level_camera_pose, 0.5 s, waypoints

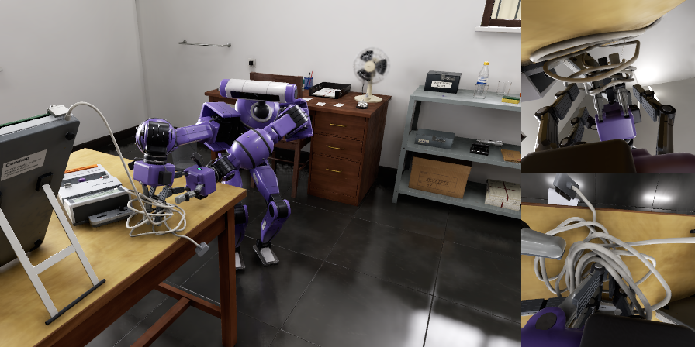R -321 567 970, -13 96 -23, -61 -26 -75, 6. L -277 523 1027, -62 2 -79, 78 -5 -62, 99. Camera 1376, 0 40 92, 100 -1 0
R420642492487596477439474425006 L431631507438502421578495438099

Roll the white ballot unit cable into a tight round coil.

R420642493487596477439474425007 L434630511438502421578495438100
